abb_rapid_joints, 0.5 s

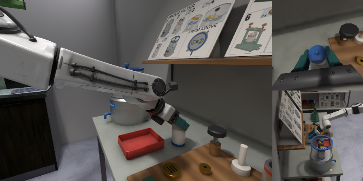R joints 78 62 -101 71 -130 23 20, 905 -318 87, 76 -12 -64, -16 -99 0, 51. Torso joints 520. Camera 522 -630 321, 52 83 -22, 84 -53 -3
MoveAbsJ [78.3,62.5,-100.6,70.7,-129.7,23.1,20.1], vmax, fine, tool0;
g_MoveTo 50.9;
Set_torso [519.8];

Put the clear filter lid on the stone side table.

MoveAbsJ [78.8,62.7,-100.5,71.6,-129.8,23.9,20.3], vmax, fine, tool0;
g_MoveTo 65.9;
